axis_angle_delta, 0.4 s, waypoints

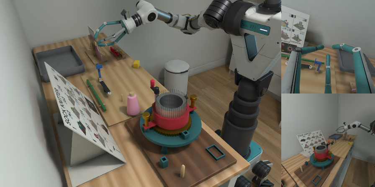R 516 -538 243, 93 -17 -32, -24 -95 -18, 31, tips 0 -22 200, 19 11 199, -19 11 199. Base. Camera 863 452 648, -41 -70 -58, -85 53 -5

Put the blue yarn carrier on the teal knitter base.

position: 1.0 0.0 -1.2; rotation: 0.60 0.76 -0.24 31.1; gripper: 3.2; thumb: 0.0 0.0 0.0; index: 0.0 0.0 0.0; middle: 0.0 0.0 0.0
base: 0.0 0.0 0.0
